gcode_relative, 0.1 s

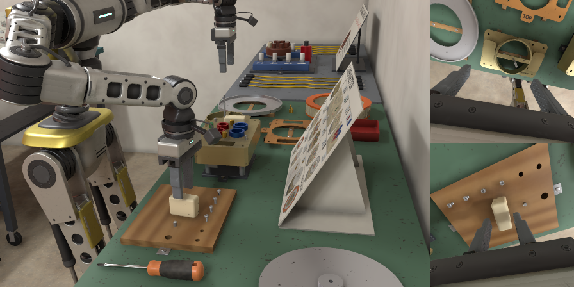R 390 -286 77, 0 0 -100, -14 -99 0, 40. L 355 323 213, 1 0 -100, 2 -100 0, 110. Base. Camera 693 -1163 529, -24 90 -36, 97 24 -4

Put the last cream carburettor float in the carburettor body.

T1 G91 G1 X0.0 Y0.4 Z-6.6 A0.0 B0.1 C0.4 S40.4
